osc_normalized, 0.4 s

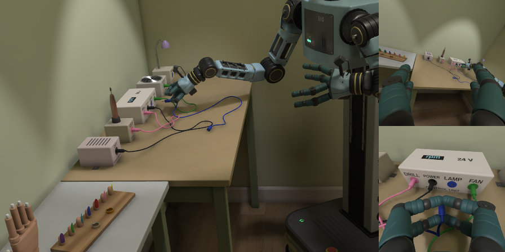R 626 -359 860, 80 -26 -53, -32 -95 -1, 0, tips 19 -4 110, 19 6 111, -19 10 109, -19 -9 109. L 385 366 1071, 71 -70 -7, -65 -69 32, 112, tips 19 66 131, 19 -66 131, -19 -66 131, -19 66 131. Base. Camera 1049 1565 1528, -24 -90 -38, -95 30 -11

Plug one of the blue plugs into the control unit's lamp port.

[0.047, -0.061, -0.050, -0.007, -0.007, -0.158, 1.00, 0.000, 0.000, 0.000, 0.000, 0.000, 0.000, 0.000, 0.000, 0.000, 0.000, 0.000, 0.000, 0.001, 0.002, -0.001, 0.000, 0.000, 0.000, -1.00, 0.000, 0.000, 0.000, 0.000, 0.000, 0.000, 0.000, 0.000, 0.000, 0.000, 0.000, 0.000, 0.000, 0.000, 0.000]
